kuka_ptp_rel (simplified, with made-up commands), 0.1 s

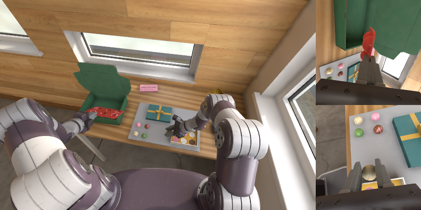R joints 2 43 60 65 -94 -43 -163, 428 -49 78, 11 68 -72, 99 -17 0, 31. L joints 46 -3 76 87 -70 -46 -68, 435 358 252, 81 -14 -57, 56 -10 82, 2. Torso joints 780. Base. Camera 17 3 898, 60 2 -80, 3 -100 0

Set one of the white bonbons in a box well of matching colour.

R: PTP_REL {A1 3.30, A2 0.78, A3 -1.41, A4 0.09, A5 -4.02, A6 -0.29, A7 0.92}
R: GRIP(28.4)
L: GRIP(0.1)
